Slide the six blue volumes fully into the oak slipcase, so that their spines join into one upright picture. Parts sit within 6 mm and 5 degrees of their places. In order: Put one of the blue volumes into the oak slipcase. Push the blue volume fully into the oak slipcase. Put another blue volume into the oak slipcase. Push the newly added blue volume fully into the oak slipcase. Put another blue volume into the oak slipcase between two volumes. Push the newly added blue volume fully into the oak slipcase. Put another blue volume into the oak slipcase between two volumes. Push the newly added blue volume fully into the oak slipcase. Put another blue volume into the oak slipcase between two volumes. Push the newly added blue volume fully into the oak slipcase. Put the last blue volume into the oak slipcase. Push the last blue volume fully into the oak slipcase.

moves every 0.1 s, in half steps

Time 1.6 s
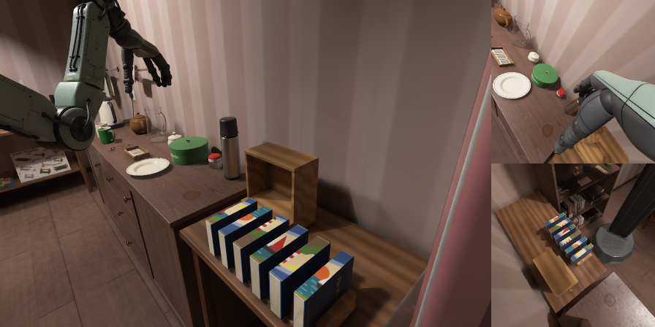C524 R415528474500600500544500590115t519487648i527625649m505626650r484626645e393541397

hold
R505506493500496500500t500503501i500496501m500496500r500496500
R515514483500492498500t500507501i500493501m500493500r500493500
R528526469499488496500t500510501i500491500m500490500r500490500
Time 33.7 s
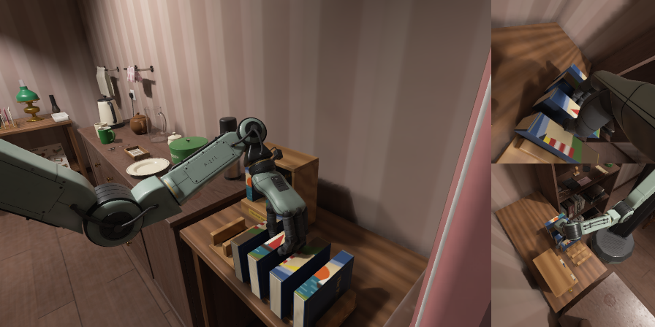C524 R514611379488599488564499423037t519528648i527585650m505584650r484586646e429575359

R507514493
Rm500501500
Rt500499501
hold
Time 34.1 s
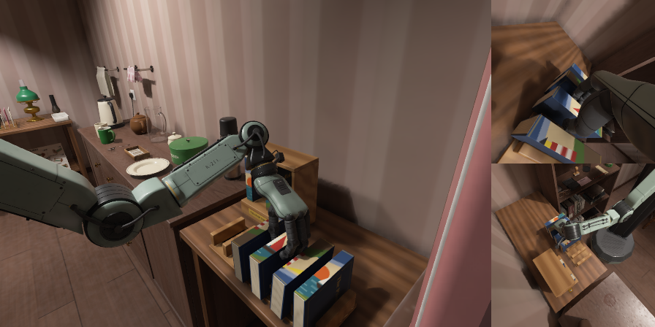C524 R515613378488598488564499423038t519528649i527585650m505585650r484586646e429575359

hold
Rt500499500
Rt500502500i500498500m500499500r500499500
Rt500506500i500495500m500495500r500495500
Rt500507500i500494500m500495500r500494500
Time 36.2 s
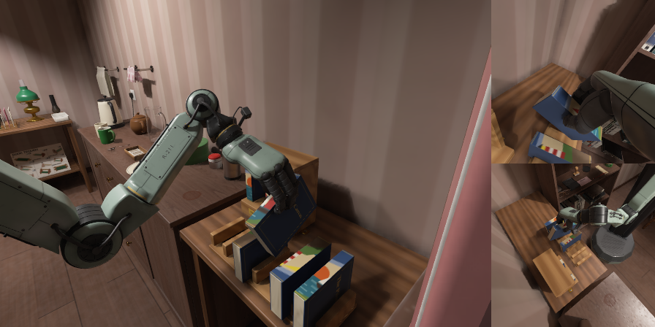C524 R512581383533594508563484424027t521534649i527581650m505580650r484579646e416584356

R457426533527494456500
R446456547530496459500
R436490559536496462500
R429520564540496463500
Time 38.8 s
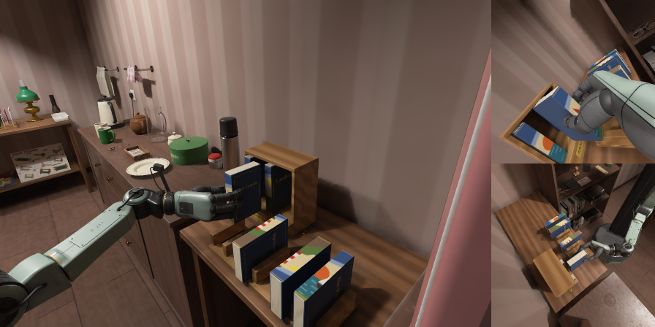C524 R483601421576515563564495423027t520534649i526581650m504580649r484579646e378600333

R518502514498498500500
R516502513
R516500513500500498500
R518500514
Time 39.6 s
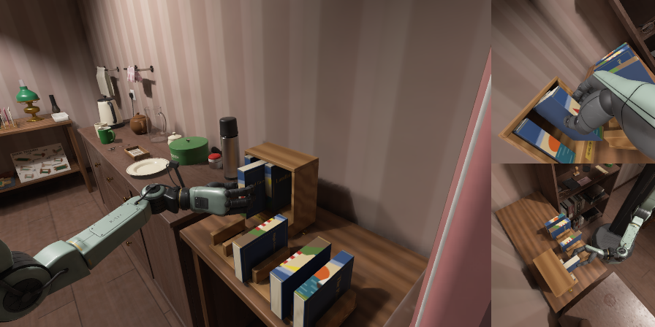C524 R492602428576515563564494423027t520534649i526581650m504580649r484579646e384598342

R527500521502502498500
R529502522
R529502522
R523500519500500498500t500538485i501477493r500493498
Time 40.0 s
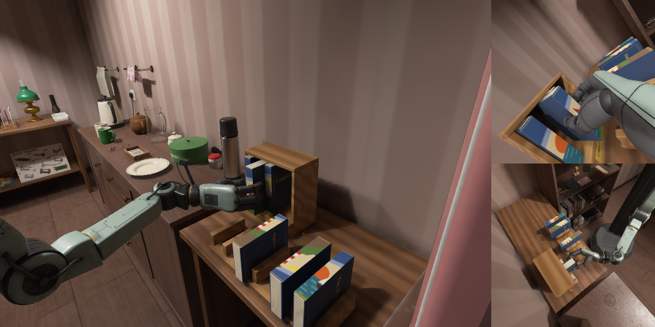C524 R498603433577514562563495423027t520534649i526581650m504580649r484579646e389596348

R512500510
hold
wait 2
Rt499520494i500488497m501495498r500496499
Rt500501500i499500500m500499500r500499500
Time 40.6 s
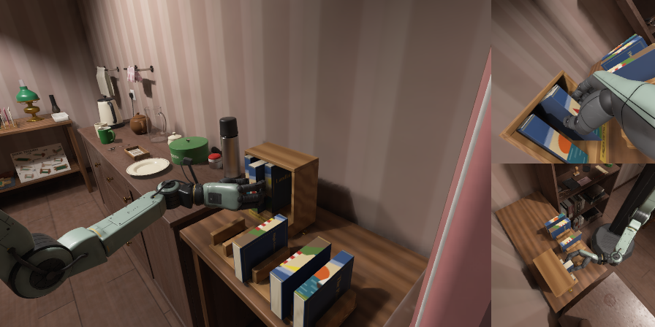C524 R500603435577514562563494423028t520533649i528581650m505580650r483579646e390595350

Rt500499500i500501500m500501500r500501500
hold
Rt500500499i501501500m500501500r500502500
Ri500501500m500501500
Rt500496500i500505500m500505500r500505500
Rt500494500m500505500r500505500
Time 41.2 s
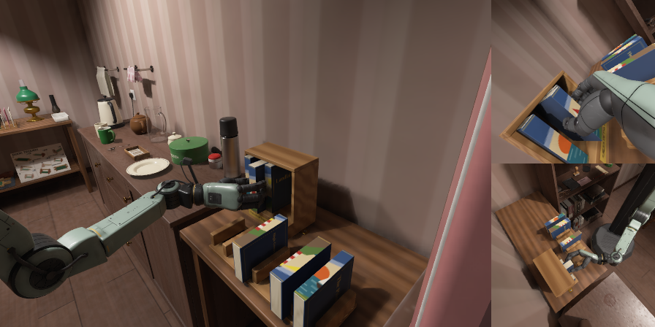C524 R500603435577514562563494423033t520531648i528583650m505582650r483581646e390595350

Rt500495500i500503500
Rt500499500i500499500m501500500
R493502495r501500499
R481502484
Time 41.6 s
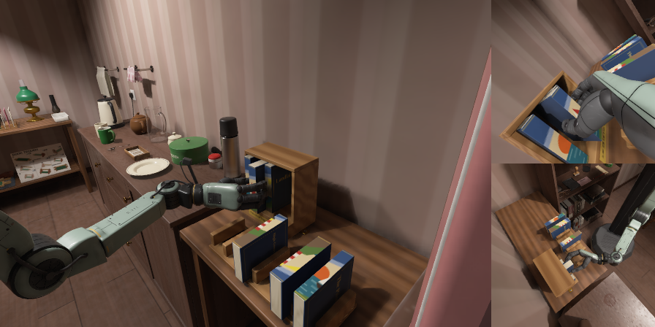C524 R499603434577514562563494423041t520526649i528586650m505586650r483586646e390596349

R470500476m500499500
R466498473
R466498487
R467500512
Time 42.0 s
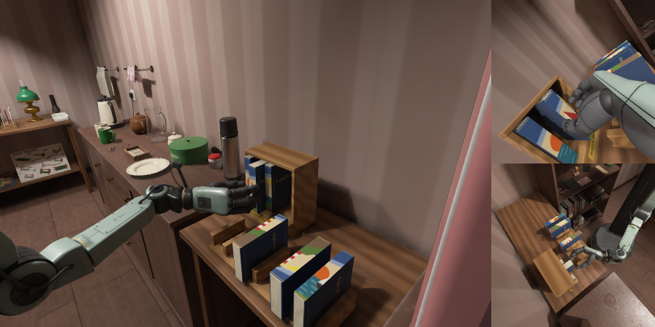C524 R492603430577514562563494423040t520527649i528586650m505585650r484585645e385598343

R474500528
R484500530
R497500526
R512500521
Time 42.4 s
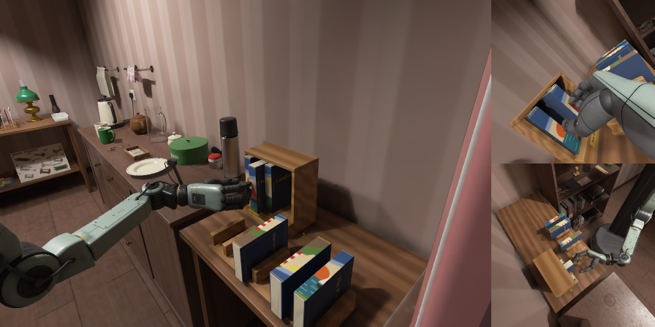C524 R488603435577514562563494423040t520527649i528586650m505585650r484585645e385597347

R521500518
R525500519i499500500
R525500517
R524500515
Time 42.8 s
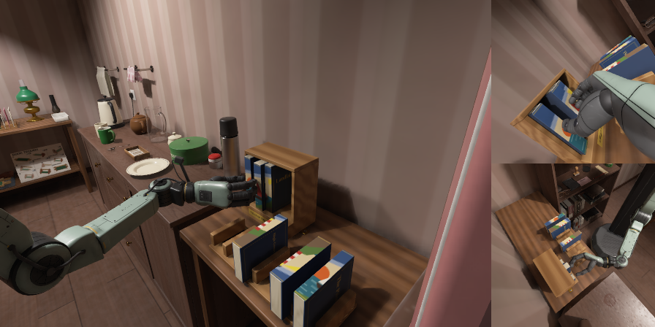C524 R492603439577513562563494423040t520527649i527585650m505585650r484585645e389595352

R516500511
R509500506
hold
Ri501500500
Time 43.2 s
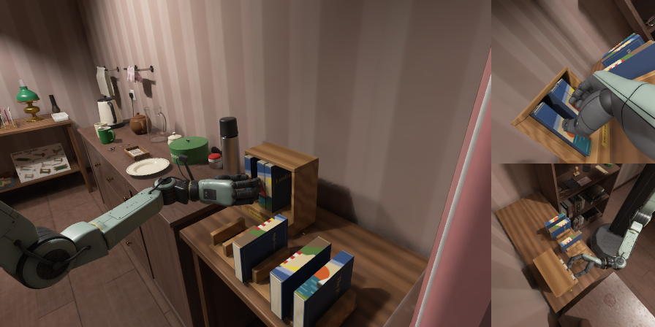C524 R495603441577513562563494423039t520527649i527585650m505585650r484585645e390594354

hold
hold
R494496489495504507500t500502500i500498500m500499500r500499500
R489492473487506514500t500501500i500499500m499500500r500497500
R496488455480510521500t500510498i500494499m500497499
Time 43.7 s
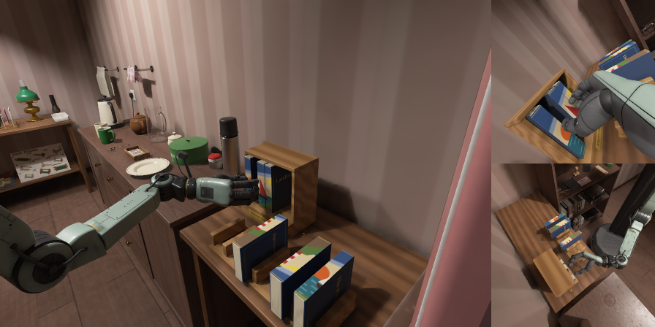C524 R494603437578523558561493421037t520528649i527583650m505585650r484584645e389595352

R509482439474512528500t499501500i500498500m500499500r500500501
R525480431471512533500t500503500i500498500r500499500
R538478428469510535500t501512497i499493498m500496499
R547476425469508537500t500501500i500499500m500500501
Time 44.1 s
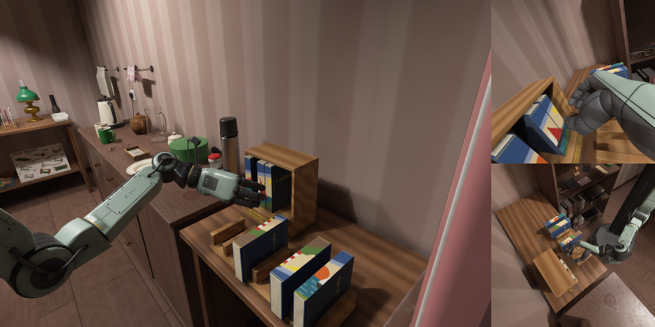C524 R500599421572554544557490418022t520538647i527577649m505581649r484582645e391595350

R552478420468508541500t500496501i500503501m500499501
R557480415468508543500t499492502i500505501
R560486409467506545500m500499500
R560492406467504547500
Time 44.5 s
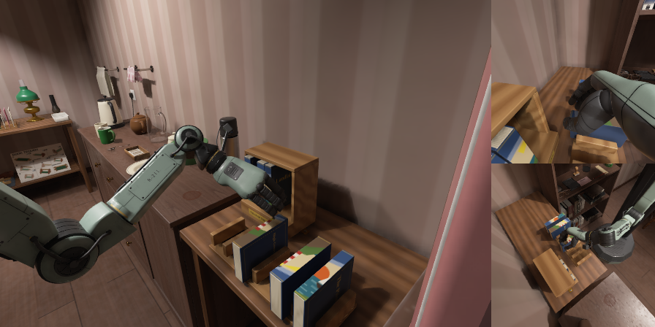C524 R512597401551583524556489418032t519531649i527581650m505582650r484582645e404590354

R559496401469502547500
R558498399471500547500
R558498399471498547500
R556498399473498548500
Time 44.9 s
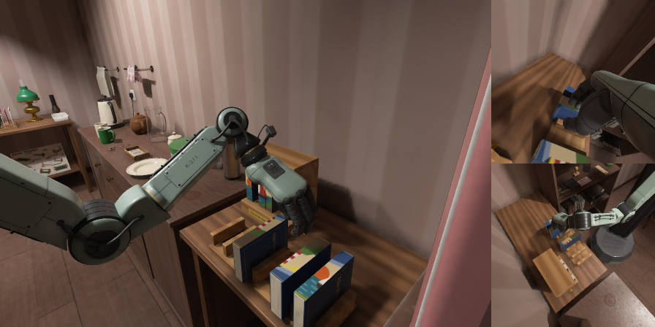C524 R523598377517598504561492421032t519531649i527582650m505582650r484582645e423581355

R554502398475498548500
R549508403475498544500
R540514416479498537500
R528516436484496530500
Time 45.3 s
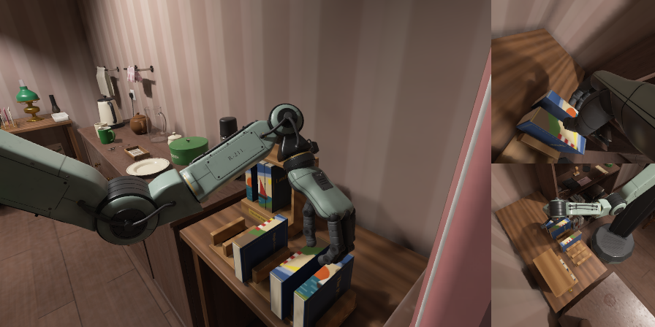C524 R532600357485598487563500422032t519531649i527582650m505582650r484582645e441568352

R518518457490496521500
R508514477494498509500
R504506491
R500500500498500500500
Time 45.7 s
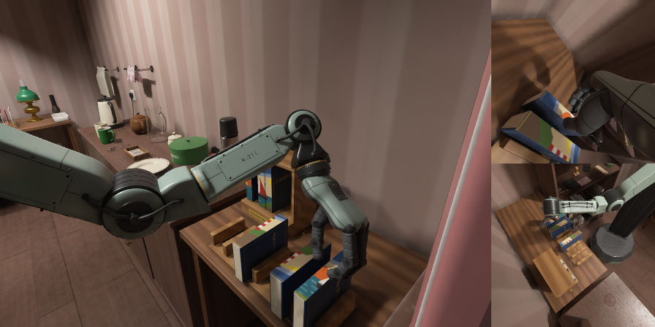C524 R534602352478596484564502423032t519531649i527582650m505582650r484582645e445564351

hold
hold
R502514502
R502530502
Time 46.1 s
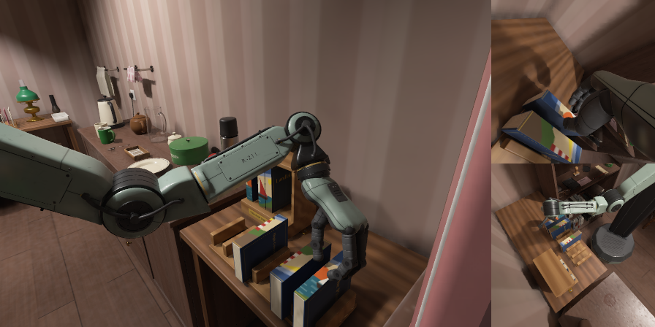C524 R534604352478596483564501423032t519531649i527582650m505582650r484582645e445564351

R500536500
R500536500
R500534500
R500528500
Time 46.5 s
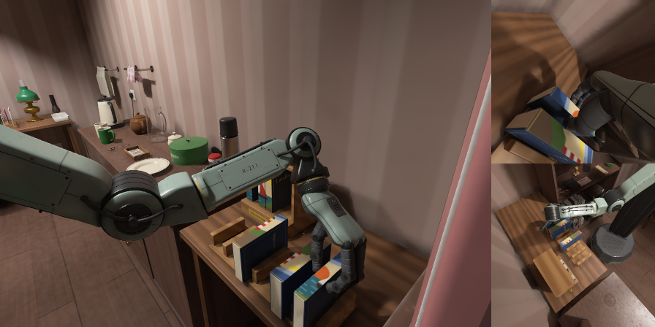C524 R534612352478596483564501423031t519531649i527582650m505582650r484582645e445565351

R500516500
R498508502
Rt501499500
hold
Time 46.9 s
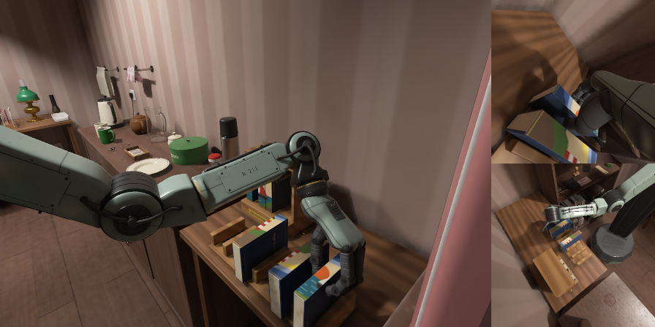C524 R534614352478596483564501423031t519531649i527582650m505582650r484582645e444565350

hold
R500500500
Rt500499500
hold
R500500502
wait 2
R500500500
Rt500503500i500497500m500496499r500497500
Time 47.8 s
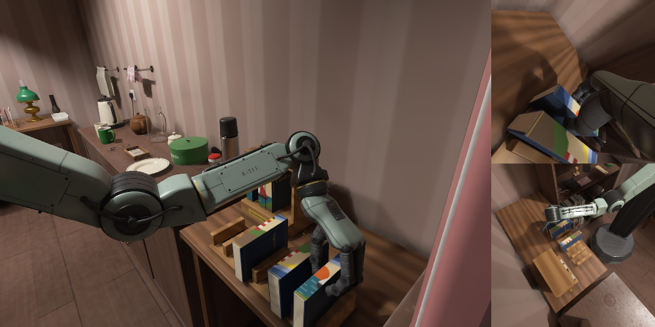C524 R534614353478596483564501423032t519531649i527582650m505582650r484582645e444565351

Rt500504500i500496500m500494499r500496500
Rt500504500i500496500m500495500r500496500
Rt500501500i500496500m500501500r500496500
Rt500505499m500499500r500495500
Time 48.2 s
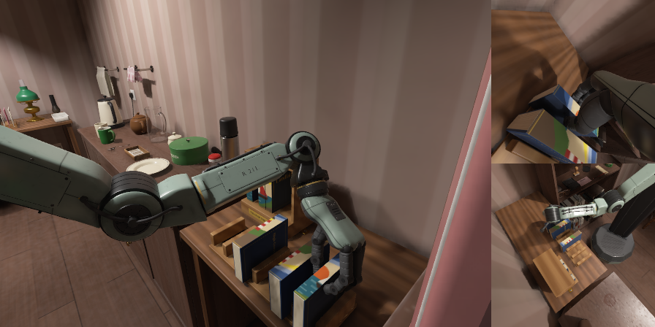C524 R534614352478596483564501423026t520533649i527578650m505578650r484578645e444565350

Rt502520494i500490497m500494498
Rt503534488i500483494m501490497r500496499
Rt504537485i500480493m501489496r500494498
R500498500t504537485i499479493m501489496
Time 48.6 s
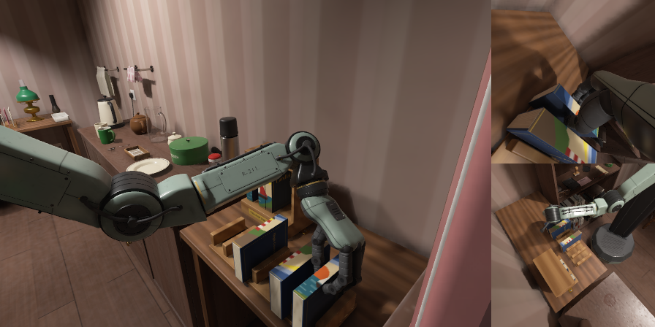C524 R534614352478596483564501423022t520536648i527577650m505577650r484576645e444565351

R500494500i499479492
R498486502501500496500i499478492
R497472504501500492500t502536485m500489495
R495456505502498488500
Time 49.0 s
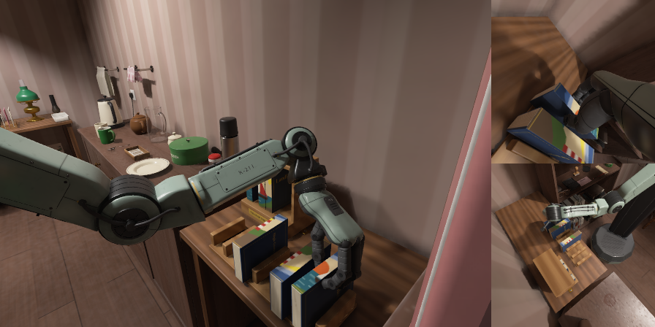C524 R534611353481597484564500423021t521536648i527577650m505576650r484575645e443567350

R493438505503498484500
R491422506504498478500
R488408510505496474500
R483398517506496471500
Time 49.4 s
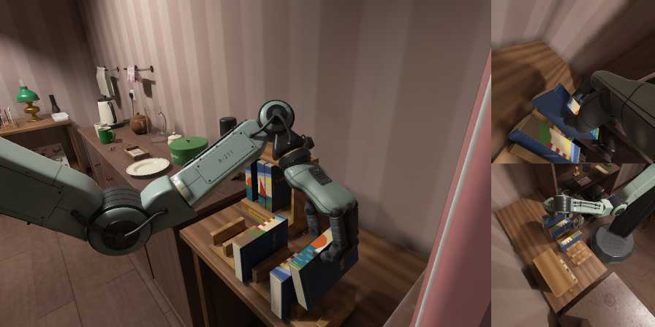C524 R532592355500599488566490425021t521536648i527577650m505576649r484575645e438572350

R477394524506496467500
R467404535511494463500
R452424548517494463500t501536485m501489496
R442448562521498465500
